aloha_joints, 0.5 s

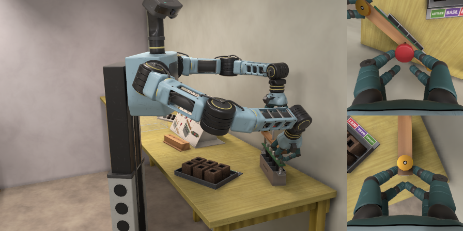R joints 66 29 -75 67 -77 70 -162, 547 -69 149, -9 56 -82, 99 17 0, 21, tips 18 -18 130, 19 19 130, -19 5 125, -19 -5 125. L joints 86 25 -86 80 -95 91 -164, 534 91 233, 0 0 -100, -78 62 -1, 33, tips 18 23 132, 19 -26 132, -19 -18 130, -19 18 130. Torso joints 831. Base. Camera 349 -1328 622, -17 96 -24, 99 17 -4
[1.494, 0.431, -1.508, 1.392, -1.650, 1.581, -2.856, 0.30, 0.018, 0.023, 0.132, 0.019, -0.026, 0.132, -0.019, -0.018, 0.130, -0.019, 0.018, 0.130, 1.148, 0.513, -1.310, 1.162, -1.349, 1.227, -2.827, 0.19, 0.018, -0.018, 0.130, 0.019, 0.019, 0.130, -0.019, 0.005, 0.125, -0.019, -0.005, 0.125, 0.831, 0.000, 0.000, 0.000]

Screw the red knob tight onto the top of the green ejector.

[1.480, 0.465, -1.493, 1.456, -1.654, 1.597, -2.161, 0.45, 0.018, 0.032, 0.132, 0.019, -0.034, 0.132, -0.019, -0.030, 0.131, -0.019, 0.031, 0.131, 1.148, 0.515, -1.310, 1.166, -1.350, 1.225, -2.827, 0.06, 0.018, 0.012, 0.115, 0.020, -0.027, 0.094, -0.019, -0.024, 0.102, -0.019, 0.024, 0.102, 0.831, 0.000, 0.000, 0.000]
